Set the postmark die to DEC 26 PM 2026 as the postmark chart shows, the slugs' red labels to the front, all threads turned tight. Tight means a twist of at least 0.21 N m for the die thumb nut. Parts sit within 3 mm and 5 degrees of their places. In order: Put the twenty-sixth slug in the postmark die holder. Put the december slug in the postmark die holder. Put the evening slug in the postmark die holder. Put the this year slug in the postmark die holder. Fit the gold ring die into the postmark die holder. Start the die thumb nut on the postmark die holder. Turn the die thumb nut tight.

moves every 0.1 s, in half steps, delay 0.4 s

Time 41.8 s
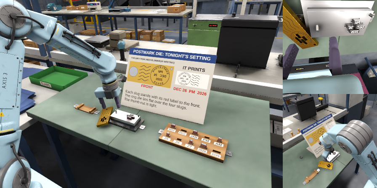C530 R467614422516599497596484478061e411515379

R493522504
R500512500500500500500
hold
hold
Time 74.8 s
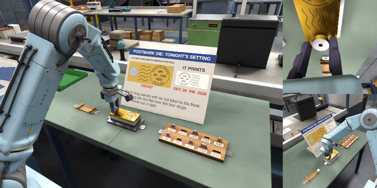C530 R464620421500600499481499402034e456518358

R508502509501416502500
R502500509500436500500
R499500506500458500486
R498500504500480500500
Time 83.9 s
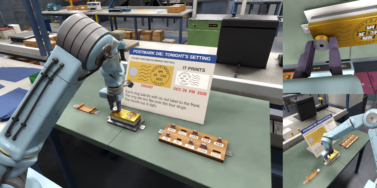C530 R468620423500600500589500455027e469525354

R493500498500550500500
R492500496500572500500
R490500498500590500500e477486506
R489500499499600498500
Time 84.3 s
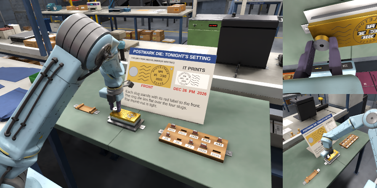C530 R468620422500600500587500451026e469525354

R487500500499604498500
R488500502499608498500
R488500505500610500500
R489500506500610500500
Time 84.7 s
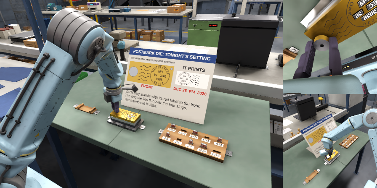C530 R467620421500600500546500411026e465522355

R489502509499612498500
R493502511499612498500
R495502512499610498500
R497502513499614498500
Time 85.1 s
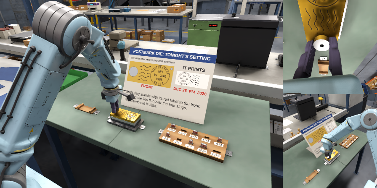C530 R464620421499600500468499405026e457519358

R500502513500614500500
R503502513502616499500
R505502512499614498500e475500520
R507502512499616498500e478502521
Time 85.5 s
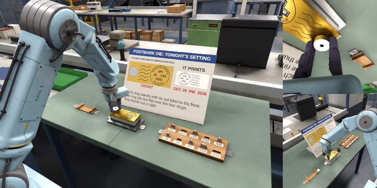C530 R462620423500600499408499460026e449516363

R510502509499618498500
R511502507499618498500
R514502504499616498500
R514502501499614498500
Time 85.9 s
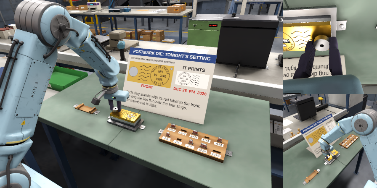C530 R462620426499600500410500544026e443516367

R513502500499616498500
R512502495499616498500
R511502494499614498500
R509502492500616500500
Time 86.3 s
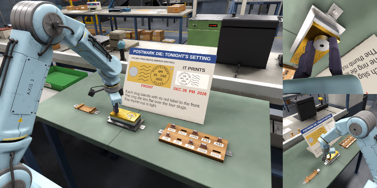C530 R465621428500600500476500597026e438516372

R508500491500614500500
R505500488500612500500e476502512
R503500487500612500500e476502512
R501500489500602500500e472504513
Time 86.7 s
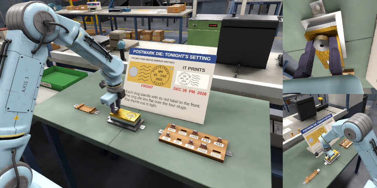C530 R467621427500600500560500580026e432517376

R498500491499584498500e475504513
R498500494499570498500e478504511
R498500494500560500500
R497500497500548500500
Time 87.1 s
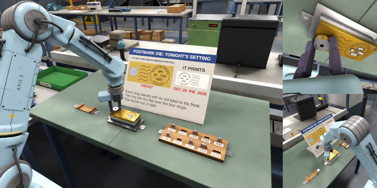C530 R468621424500600500600500507026e426517379

R499500498500538500500
R499500498500524500500
hold
hold
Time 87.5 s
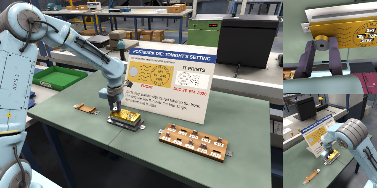C530 R468621423499600499591500458026e421518381

R498500501500502500511
hold
hold
hold
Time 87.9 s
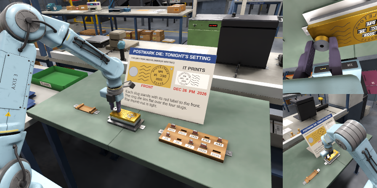C530 R468621422499600499584500446026e419519382

hold
R500498500
R503494497
R503474497
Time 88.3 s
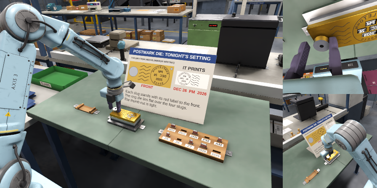C530 R468621422500600499583500445038e419519383

R502450499
R496426495
R494408489
R485406476
R476416462
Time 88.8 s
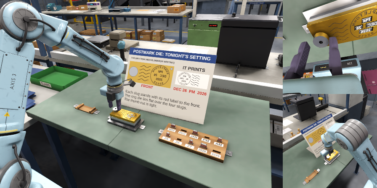C530 R468617422499600500583500445038e419518381

R465444446
R458472434
R457490432
R458500436
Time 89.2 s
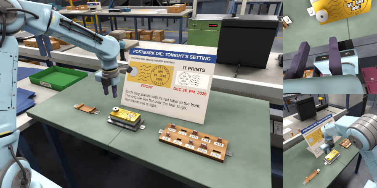C530 R466597418500600500583500445038e415510370

R469508453
R480512470
R490508485
hold
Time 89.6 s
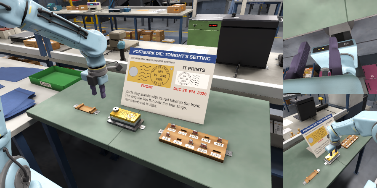C530 R457591404500600500583500445038e411502352

hold
hold
hold
hold
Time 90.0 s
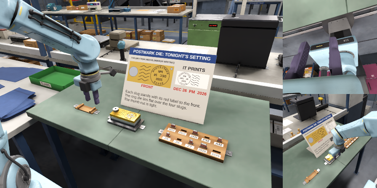C530 R453593398500600500583500445038e411500343

hold
hold
hold
hold
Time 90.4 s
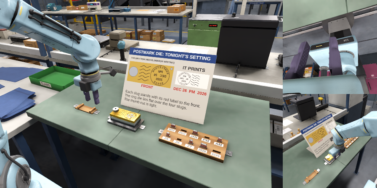C530 R453593398500600499583500445038e411500343

hold
hold
hold
hold
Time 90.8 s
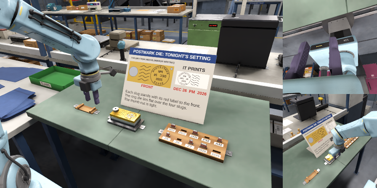C530 R453593398500600499583500445038e411500343

done
